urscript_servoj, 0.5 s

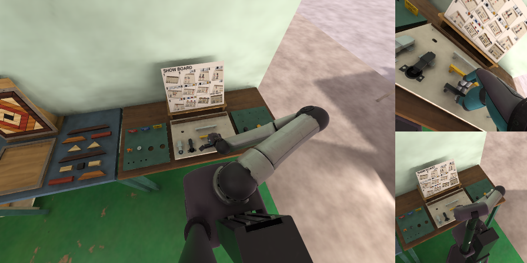R joints 66 82 41 139 9 -57 -72, 355 -23 933, 0 0 -100, 100 0 0, 8, tips 15 36 124, 23 59 125, 7 59 125, -10 43 56, -22 42 51. Torso joints 883. Base. Head -12 60. Camera 7 139 1752, 49 -10 -87, -20 -98 0
servoj([1.1569, 1.4355, 0.7219, 2.4327, 0.1574, -1.0022, -1.2583])
rq_move(234)
set_thumb([0.015, 0.036, 0.124])
set_index([0.023, 0.059, 0.125])
set_middle([0.007, 0.059, 0.125])
set_ring([-0.010, 0.043, 0.056])
set_little([-0.022, 0.042, 0.051])
set_torso([0.883])
set_base([0.000, 0.000, 0.0000])
set_head([-0.2013, 1.0494])

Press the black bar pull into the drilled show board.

servoj([1.1513, 1.4649, 0.6979, 2.4126, 0.1275, -1.0074, -1.2528])
rq_move(255)
set_thumb([0.017, 0.050, 0.119])
set_index([0.022, 0.051, 0.122])
set_middle([0.006, 0.052, 0.122])
set_ring([-0.011, 0.042, 0.056])
